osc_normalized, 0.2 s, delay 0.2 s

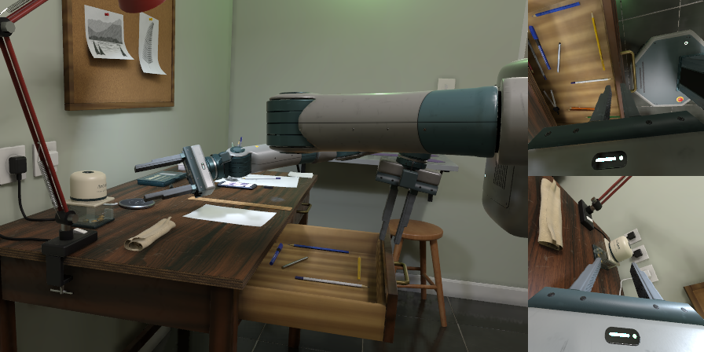R 896 -118 840, 73 66 -17, 49 -33 81, 70. L 299 -124 771, 16 -1 -99, -99 0 -16, 22. Base. Camera 363 920 1072, 21 -96 -18, -97 -22 5

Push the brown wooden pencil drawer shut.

[0.000, 0.000, 0.000, 0.000, 0.000, 0.000, -0.09, -0.018, -0.009, -0.235, 0.000, 0.000, 0.000, 0.66, 0.000, 0.000, 0.000]
